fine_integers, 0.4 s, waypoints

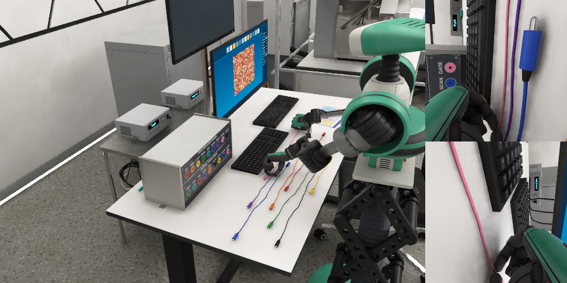R 430 -604 2, -1 -69 -72, 100 -2 0, 0, tips 17 37 106, 19 55 108, 6 43 74, -10 40 66, -22 39 59. L 448 -98 3, 26 64 -72, -92 39 0, 0, tips 18 -39 107, 19 -54 108, 6 -43 74, -10 -40 66, -21 -39 60. Base. Camera -37 1357 1031, 41 -78 -48, -90 -43 -6
42961,-60419,208,17910,17644,-7183,0,1722,3733,10638,1871,5469,10786,633,4324,7406,-998,4030,6591,-2155,3875,5939,44817,-9760,258,-13559,20459,5479,0,1759,-3876,10687,1911,-5354,10825,629,-4310,7405,-983,-3982,6603,-2140,-3896,5966,0,0,0

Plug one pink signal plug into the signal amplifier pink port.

42855,-60457,497,17915,17671,-7227,0,1724,4213,10651,1980,4881,10700,624,4315,7487,-1005,3956,6597,-2114,3877,6014,44748,-9708,568,-13557,20479,5543,0,1752,-4287,10542,1963,-5007,10711,622,-4320,7426,-993,-3998,6600,-2103,-3905,5967,29,-4,-4
